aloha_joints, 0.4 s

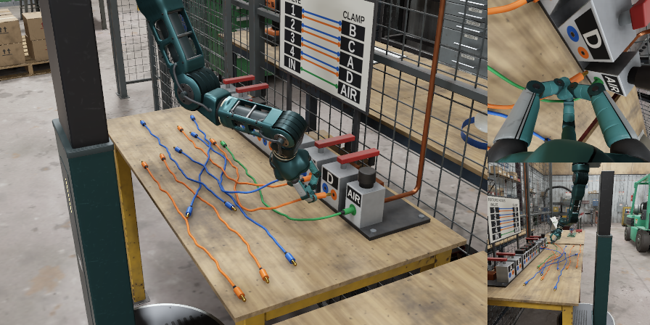R joints 60 18 69 27 -110 -2, 380 -294 900, 55 -4 -84, 36 -89 28, 4, tips 0 -6 151, -10 -6 133, -11 7 152. Torso joints 837. Base. Camera -299 -1374 1605, 37 82 -44, 91 -42 -2
[1.050, 0.319, 1.210, 0.479, -1.919, -0.037, 0.03, 0.000, -0.006, 0.151, -0.010, -0.006, 0.133, -0.011, 0.007, 0.152, 0.837, 0.000, 0.000, 0.000]

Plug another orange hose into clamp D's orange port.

[1.015, 0.371, 1.065, 0.415, -1.887, -0.184, 0.03, 0.000, 0.013, 0.138, -0.009, -0.005, 0.134, 0.006, -0.004, 0.140, 0.837, 0.000, 0.000, 0.000]
